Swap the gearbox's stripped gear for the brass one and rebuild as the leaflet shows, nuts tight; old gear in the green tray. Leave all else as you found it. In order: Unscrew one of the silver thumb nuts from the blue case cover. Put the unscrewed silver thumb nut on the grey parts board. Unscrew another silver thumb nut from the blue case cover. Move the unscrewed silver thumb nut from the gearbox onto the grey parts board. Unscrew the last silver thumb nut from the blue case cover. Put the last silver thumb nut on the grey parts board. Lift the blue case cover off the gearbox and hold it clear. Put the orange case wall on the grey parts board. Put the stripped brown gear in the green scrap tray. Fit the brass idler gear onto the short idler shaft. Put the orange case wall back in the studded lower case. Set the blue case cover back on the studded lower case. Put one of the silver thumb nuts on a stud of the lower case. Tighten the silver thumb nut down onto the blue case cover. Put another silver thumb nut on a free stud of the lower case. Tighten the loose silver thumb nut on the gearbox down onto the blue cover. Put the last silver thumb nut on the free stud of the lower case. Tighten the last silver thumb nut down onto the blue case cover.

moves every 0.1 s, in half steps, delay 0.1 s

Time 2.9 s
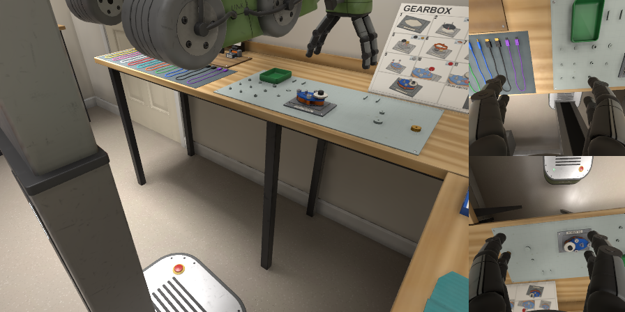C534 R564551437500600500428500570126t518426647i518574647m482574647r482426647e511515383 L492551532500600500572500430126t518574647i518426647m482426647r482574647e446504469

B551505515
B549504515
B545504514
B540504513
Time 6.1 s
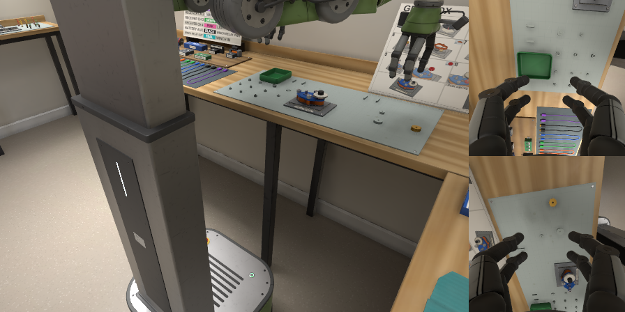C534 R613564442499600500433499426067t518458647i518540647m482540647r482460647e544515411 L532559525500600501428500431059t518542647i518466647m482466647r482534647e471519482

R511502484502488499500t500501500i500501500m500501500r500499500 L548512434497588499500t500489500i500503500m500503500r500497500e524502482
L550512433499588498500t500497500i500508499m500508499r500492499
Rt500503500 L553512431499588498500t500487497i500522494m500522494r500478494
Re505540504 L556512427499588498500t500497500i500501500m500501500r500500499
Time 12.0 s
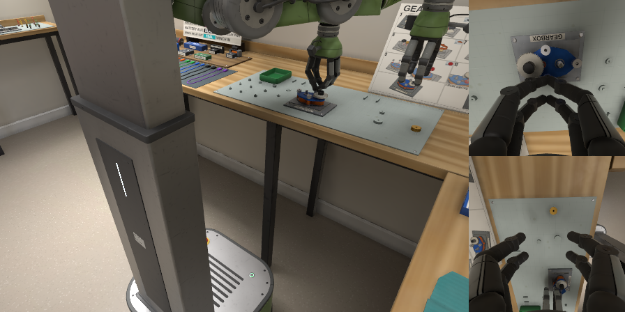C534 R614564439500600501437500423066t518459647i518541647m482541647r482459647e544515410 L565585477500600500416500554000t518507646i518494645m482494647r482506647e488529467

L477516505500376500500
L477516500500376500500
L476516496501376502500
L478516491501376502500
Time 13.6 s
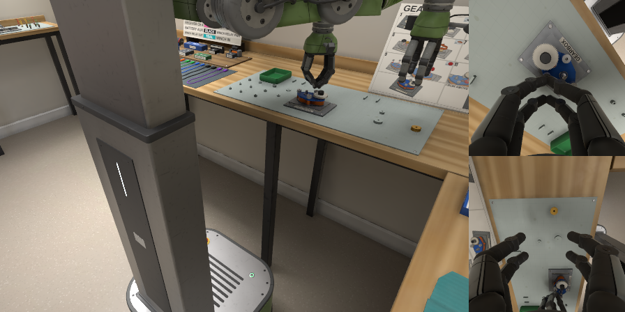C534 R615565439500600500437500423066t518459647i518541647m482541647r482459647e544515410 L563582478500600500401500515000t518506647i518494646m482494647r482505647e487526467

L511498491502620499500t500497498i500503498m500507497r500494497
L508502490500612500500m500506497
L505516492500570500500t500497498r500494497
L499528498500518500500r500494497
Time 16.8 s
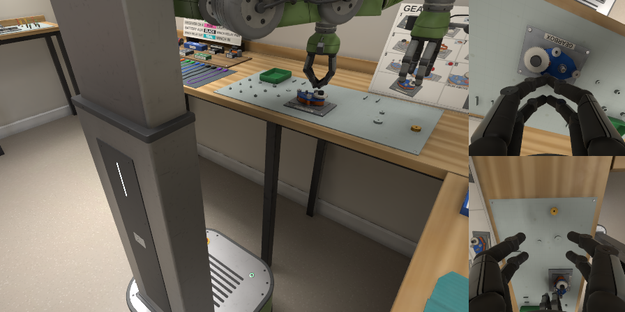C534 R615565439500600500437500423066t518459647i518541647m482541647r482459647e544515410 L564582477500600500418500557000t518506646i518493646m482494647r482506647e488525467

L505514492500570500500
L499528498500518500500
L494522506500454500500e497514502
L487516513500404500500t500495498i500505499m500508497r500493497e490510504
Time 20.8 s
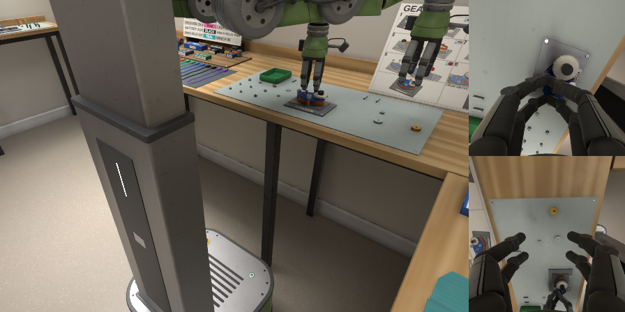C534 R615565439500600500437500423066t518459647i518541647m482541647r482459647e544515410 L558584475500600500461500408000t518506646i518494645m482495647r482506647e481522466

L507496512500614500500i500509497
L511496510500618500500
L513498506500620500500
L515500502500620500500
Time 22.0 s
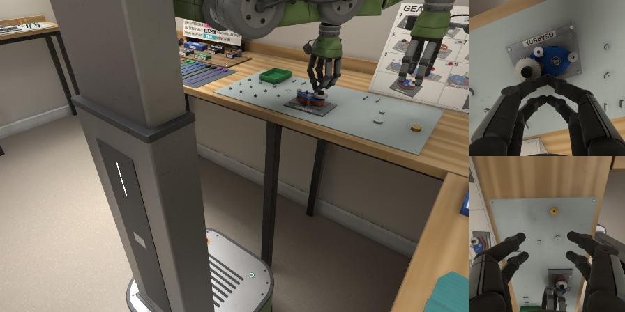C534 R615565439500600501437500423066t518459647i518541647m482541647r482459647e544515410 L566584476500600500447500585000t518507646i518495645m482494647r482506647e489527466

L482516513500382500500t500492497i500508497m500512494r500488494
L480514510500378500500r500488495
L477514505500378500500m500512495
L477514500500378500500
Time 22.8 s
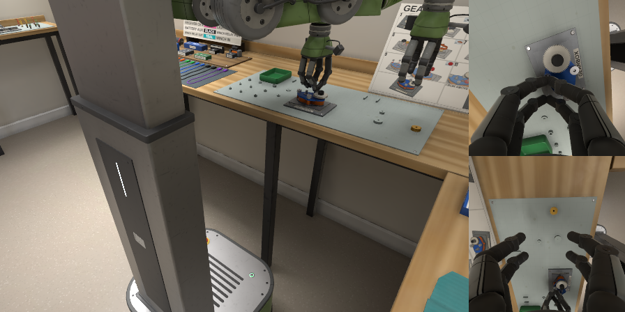C534 R614564439500600501437500423066t518459647i518541647m482541647r482459647e544515410 L559585477501600500428500431000t518507646i518495645m482494647r482506647e482525466

L491498489501426502500
L492484495
L489482502i500508497
L482488504500498500500
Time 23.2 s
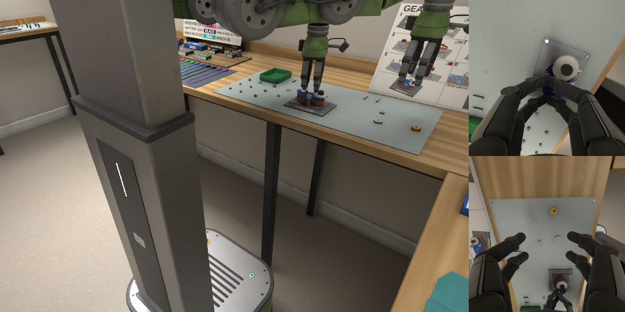C534 R615565439500600500437500423066t518459647i518541647m482541647r482459647e544515410 L558583475500600500463500407000t518506646i518495645m482494647r482506647e480523465

hold
hold
hold
L498500501
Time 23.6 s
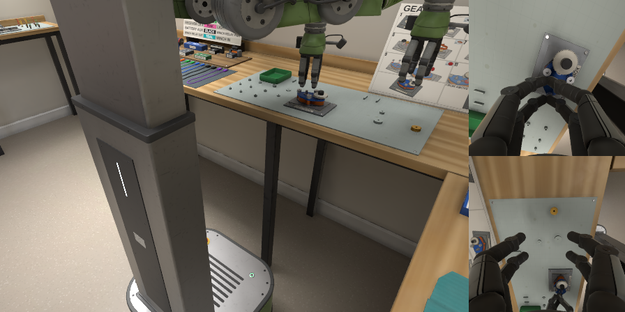C534 R614564439500600501437500423066t518459647i518541647m482541647r482459647e544515410 L555582476500600500464500407000t518506646i518494645m482494647r482506647e479523466

Lt500496499i500505499m500508497r500492497
Lt500497499i500503499m500506497r500494497
hold
L493498500
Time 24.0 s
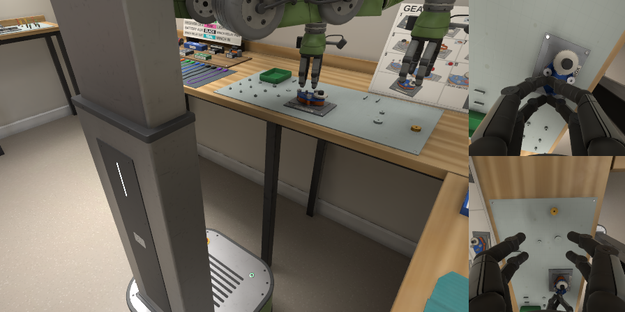C534 R615565439500600500437500423066t518459647i518541647m482541647r482459647e544515410 L556582476500600500464500407000t518506647i518494646m482494647r482506647e479523466

Lm500506497
Lr500494497
Lt500497498
hold
L501500502500526500500i500503499m500505498r500495498
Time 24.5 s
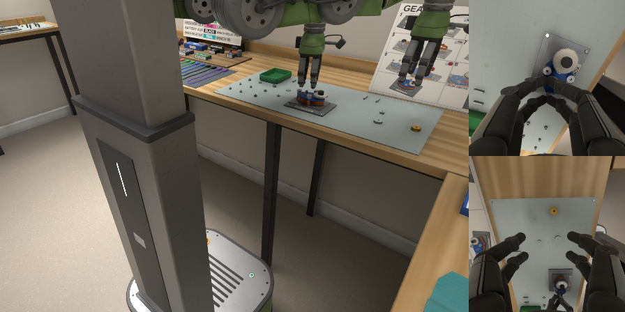C534 R615565439500600501437500423066t518459647i518541647m482541647r482459647e544515410 L555582476500600500464500407000t518506647i518494646m482494647r482506647e479523466

L509498506500574500500
L515498509500608500500
L520498509499618498500
L520498506500620500500
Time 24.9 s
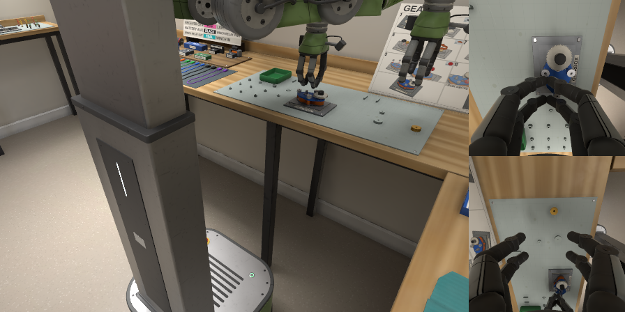C534 R615565439500600501437500423066t518459647i518541647m482541647r482459647e544515410 L558582477500600500419500441000t518507646i518494646m482494647r482506647e482525467

L520498502502620499500
L518498498501620497500r500496498
L516498495499620498500m500504498
L514498491500620500500
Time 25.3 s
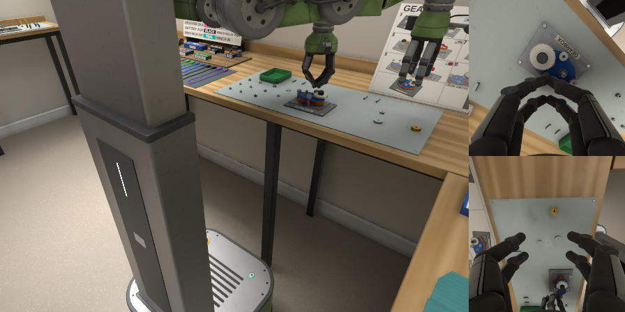C534 R615565439500600500437500423066t518459647i518541647m482541647r482459647e544515410 L563582478500600500403500526000t518507646i518494646m482494647r482506647e487526467

L511500488500620500500
L508508490500592500500
L502524496502546499500m500504498r500496498
Re503498501 L495526503502486499500t500497499e498522501
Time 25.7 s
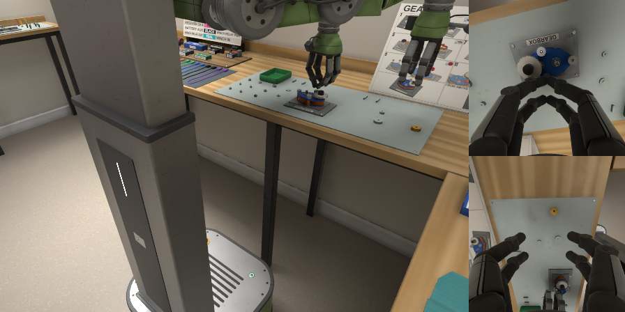C534 R615565439500600501437500423066t518459647i518541647m482541647r482459647e544515410 L566584476500600500446500584000t518507646i518494646m482494647r482506647e489528466

L489516509500426500500i500502500
L482516513500390500500t500494498i500506498m500509496r500491496
L480516513500380500500t500493497i500507497m500510495r500490495
L478516509500378500500m500511495r500489495
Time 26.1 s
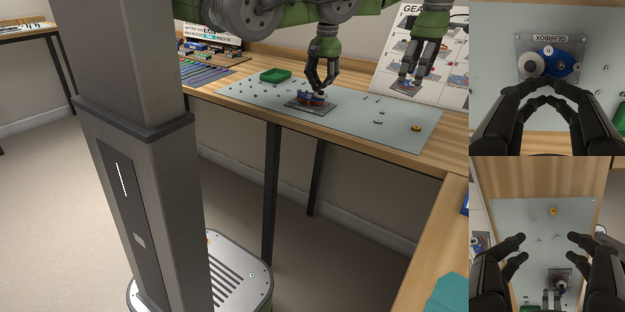C534 R614564439500600501437500423066t518459647i518541647m482541647r482459647e544515410 L564584477500600500410500544000t518506646i518495645m482494646r482506646e487528467

L476514503500376500500
L475514497500376500500i500507498m500511496r500489496e476500496
L477514493501378502500t501493498m500512496e478502495
L479514489501376502500
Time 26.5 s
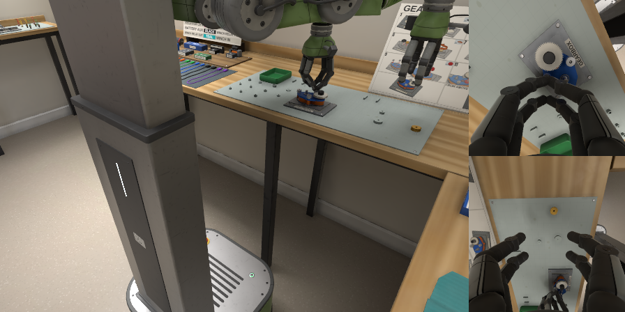C534 R614564439500600501437500423066t518459647i518541647m482541647r482459647e544515410 L560585478501600499409500458000t518506646i518495644m482494646r482506646e483526467

L483514485501376502500m500512495r500488495
L487506487501404502500t500492497i500507498
L493490493501450502500
L498482501501510502500i500508497
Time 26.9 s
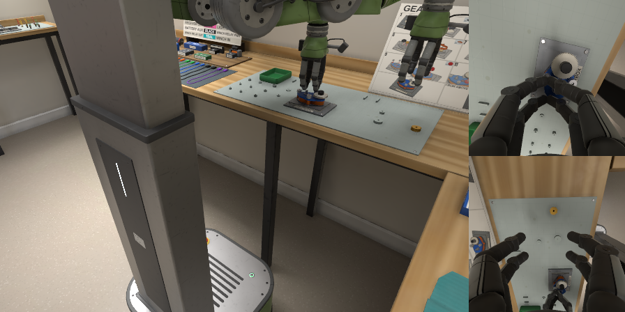C534 R614565439500600501437500423066t518459647i518541647m482541647r482459647e544515410 L557584475501600500461500408000t518506646i518495645m482495647r482506647e481524466

L504484510500570500500
L505492511500606500500
Re500498500 L509496511502618499500e518516505
Re501496502 L511498507502620499500e519518504
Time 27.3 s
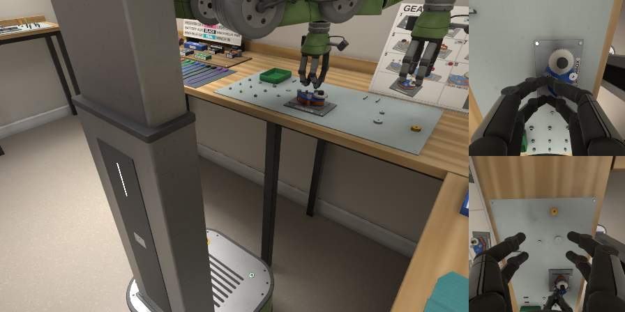C534 R615565439500600500437500423066t518459647i518541647m482541647r482459647e544514410 L559582477500600500419500441000t518506646i518494646m482495647r482506647e483525466

Re502498499 L515498505500620500500e522514505
Re504508502 L516498499500620500500e514504503
L516500495500620500500t500495498i500505498m500508497r500492497
L514498491500620500500t500497499i500503499m500506498r500493498
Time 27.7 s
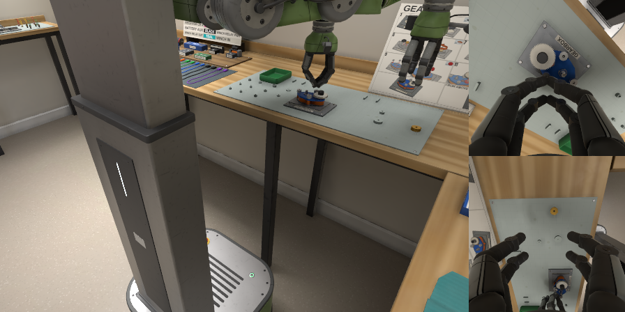C534 R615565439500600500437500423066t518459647i518541647m482541647r482459647e544515410 L563582478500600500403500526000t518506646i518494646m482495647r482506647e487527467

L512498490500620500500m500506497r500494497
L506508491502592499500m500506497
L501524494502546499500
L496526500500486500500
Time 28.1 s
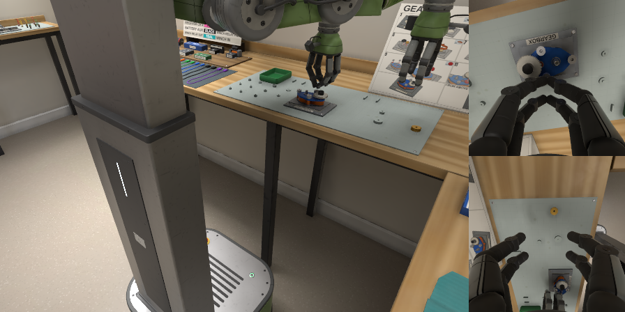C534 R615565439500600501437500423066t518459647i518541647m482541647r482459647e544515410 L565583476500600500446500584000t518507647i518494646m482494647r482506647e489529466

L489516509500428500500i500502499m500505497
Re503498501 L484516512500390500500t500493497i500506497m500510495r500489495e489510505
L481516512500378500500i500507497m500511495r500488495
L479514508500376500500
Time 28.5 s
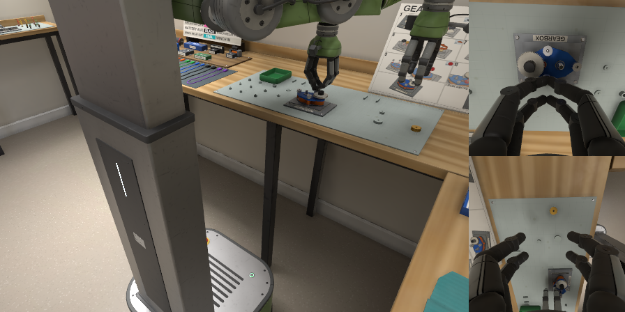C534 R614564439500600501437500423066t518459647i518541647m482541647r482459647e544515410 L564584477500600500416500554000t518506646i518495645m482494647r482506647e488529467

L478514502500376500500t501493497
L476514496500378500500i500508498m500512495
L476514492500378500500m500513495r500488495
L478514488501376502500
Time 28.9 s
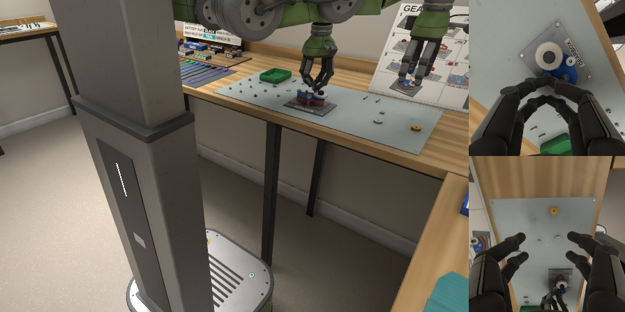C534 R614564439500600501437500423066t518459647i518541647m482541647r482459647e544515410 L560584478501600499409500459000t518506646i518495645m482494647r482506647e483527467

L482514483501376502500e485496491
L488506484501404502500e490498492
L495490492501450502500
L500482500501510502500t500492497m500512494
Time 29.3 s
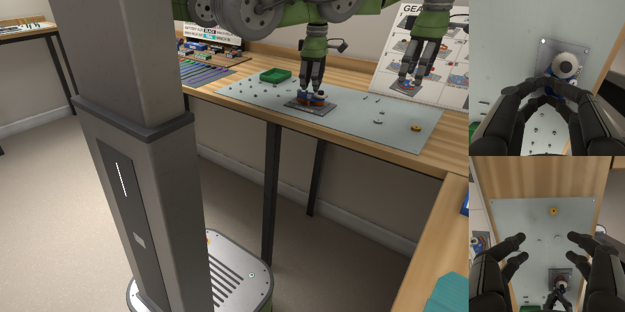C534 R614564439500600500437500423066t518459647i518541647m482541647r482459647e544515410 L557584475501600500458500409000t518506646i518495645m482495647r482506647e481525466

L503484508500570500500
L505492511500606500500
L507496512500618500500
L513498509500620500500
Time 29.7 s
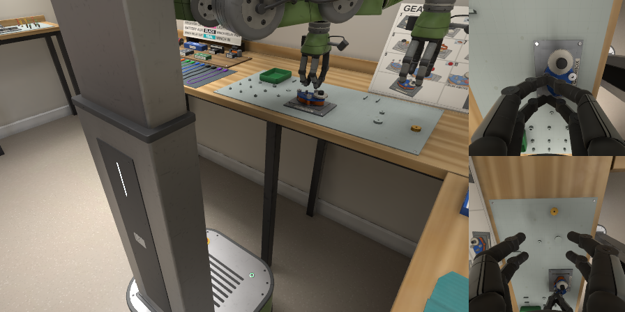C534 R615565439500600500437500423066t518459647i518541647m482541647r482459647e544515410 L559582477500600500419500441000t518506647i518494646m482495647r482506647e483526466

Re503498501 L517500504500620500500e521516503
L516500499502620499500
L515498498502620499500t500496498i500504498m500507497r500493497
L514498491500620500500t500497498i500503498m500506497
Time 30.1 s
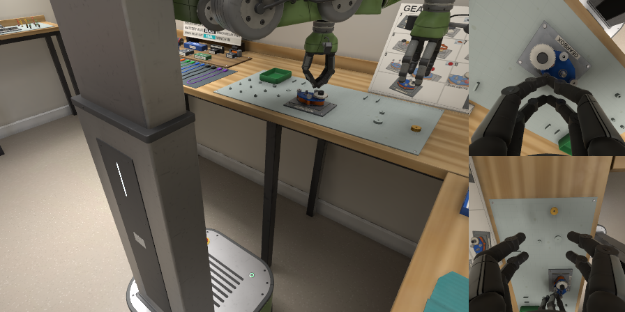C534 R615565439500600501437500422066t518459647i518541647m482541647r482459647e544514410 L563582478500600500403500526000t518506647i518494646m482495647r482506647e487528467

L511498488500620500500m500506497r500494497
L505508490500594500500i500503499m500506497
L501524494500546500500m500506497
L497526502500486500500
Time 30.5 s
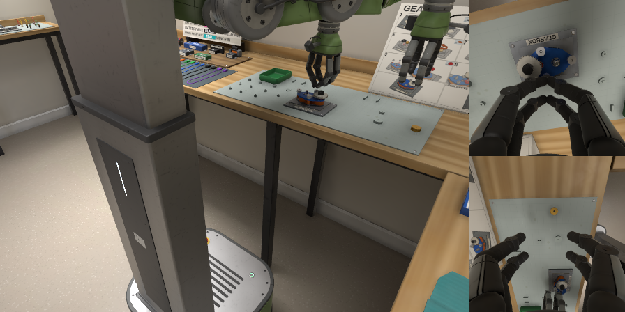C534 R615565439500600501437500423066t518459647i518541647m482541647r482459647e544514410 L565583476500600500447500585000t518506646i518494646m482494647r482506647e489530466

L490516511500426500500
L485514514500390500500t500493497i500507498m500510495r500490495
L480514513500378500500m500511495r500489495e482504502
Re501508502 L478514509500378500500e478508499
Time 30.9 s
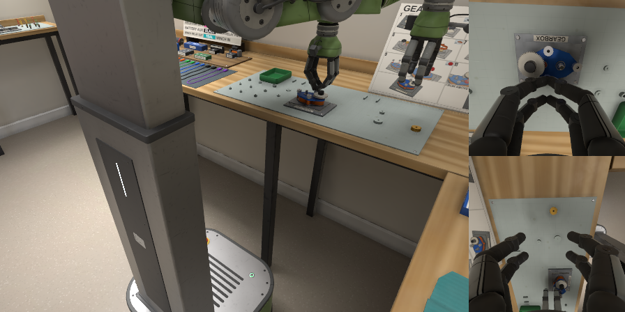C534 R614564439500600501437500423066t518459647i518541647m482541647r482459647e544514410 L564584477500600500410500544000t518507646i518495645m482494647r482506647e487529467

L475514506500378500500m500512495r500489495
L475514502503378501500t500492497i500507497r500488495
L475514497504376502500i500508497m500513495
L478514491501376502500m500512495
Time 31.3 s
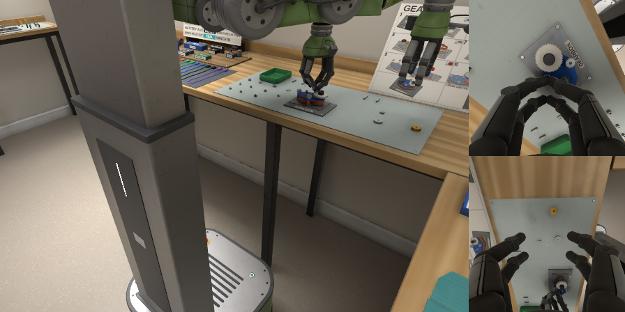C534 R614565439500600501437500423066t518459647i518541647m482541647r482459647e544515410 L560584478501600500409501459000t518507646i518495644m482494647r482506647e483527467

L482514486501376502500
L485506488501404502500
L491488494501450502500e495492496
L491482501e497496499
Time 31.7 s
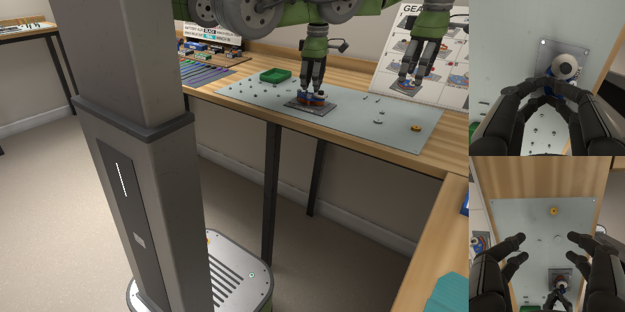C534 R615565439500600501437500423066t518459647i518541647m482541647r482459647e544515410 L558584475501600500461500408000t518506646i518495645m482495647r482506647e481525466

L484484505e491500501
L480494506
L487496501
L494498499
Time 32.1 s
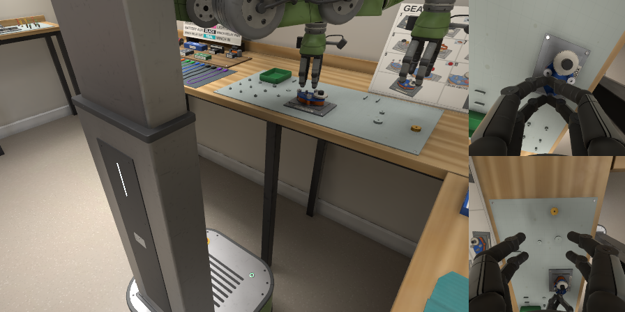C534 R615565439500600500437500423066t518459647i518541647m482541647r482459647e544515410 L556582476500600500464500407000t518506646i518494645m482495647r482506647e479525466

hold
hold
Lt500496499i500503499m500507497r500493497
L498500501500508500500t500497499m500506497
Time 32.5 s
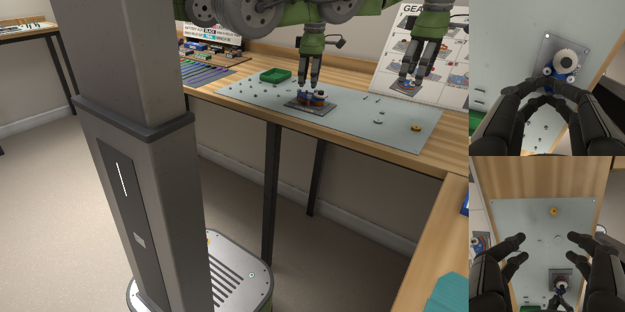C534 R615565439500600501437500423066t518459647i518541647m482541647r482459647e544515410 L555582476500600500464500407000t518506646i518494645m482495647r482506647e479525466

L503498505500548500500i500503499r500494497
L511498510500594500500m500506497
L518498510500616500500i500503499m500506497
L520498506500618500500
